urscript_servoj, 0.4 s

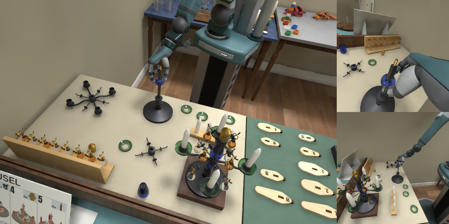R joints 5 14 136 -13 37, 539 -11 205, 24 34 -91, 83 -56 0, 21, tips 16 22 124, 15 70 125, 6 45 63. Torso joints 651. Base. Camera 1111 433 785, -57 -37 -73, -62 78 8
servoj([0.0914, 0.2445, 2.3676, -0.2315, 0.6476])
rq_move(200)
set_thumb([0.016, 0.022, 0.124])
set_index([0.015, 0.070, 0.125])
set_middle([0.006, 0.045, 0.063])
set_torso([0.651])
set_base([0.000, 0.000, 0.0000])

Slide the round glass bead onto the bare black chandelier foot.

servoj([0.0935, 0.4365, 2.3703, -0.4268, 0.6467])
rq_move(240)
set_thumb([0.016, 0.032, 0.122])
set_index([0.016, 0.060, 0.123])
set_base([0.000, 0.000, 0.0004])
